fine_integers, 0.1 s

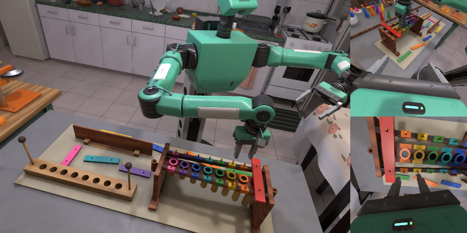R 630 -144 241, 1 0 -100, -25 -97 0, 44. L 544 187 358, 6 -81 -58, -100 -7 0, 110. Base. Camera 1070 -603 811, -75 29 -60, 29 95 10
63034,-14372,24101,31152,-4008,154,4430,54378,18730,35783,17209,-16001,8790,11000,0,0,0

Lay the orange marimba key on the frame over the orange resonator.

58237,-15833,23824,31398,-1553,-49,4430,54395,18742,35769,17230,-16011,8771,11000,3,10,3
